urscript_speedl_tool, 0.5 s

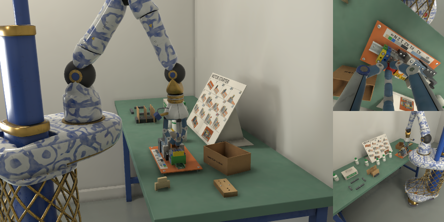R 27 419 1249, 1 100 2, -22 -2 97, 8, tips 0 -12 147, 10 6 147, -10 6 147. Base. Camera 516, -1 24 97, 100 2 0

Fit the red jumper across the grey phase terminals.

speedl(in_tool([0.000, -0.001, 0.007, 0.00, 0.01, -0.01]), a=5)
rq_move(255)
set_thumb([0.000, 0.000, 0.000])
set_index([0.000, 0.000, 0.000])
set_middle([0.000, 0.000, 0.000])
set_base([0.000, 0.000, 0.000])
